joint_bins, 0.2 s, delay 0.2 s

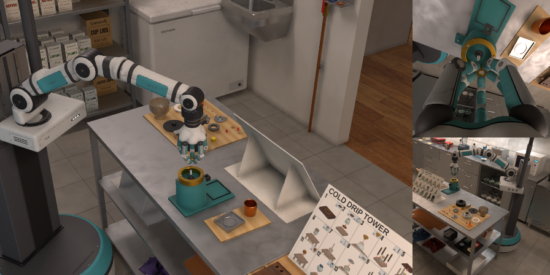R joints -5 52 52 0 76 67, 765 62 1003, 0 0 -100, 48 -88 0, 20, tips 0 -17 146, 17 -7 146, 11 15 146, -10 14 146, -17 -5 146. Torso joints 662. Base. Camera 1515 -1389 2146, -36 76 -54, 90 44 1

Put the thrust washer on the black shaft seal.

128 129 127 128 128 128 7 128 128 128 128 128 128 128 128 128 128 128 128 128 128 128 128 128 128 128
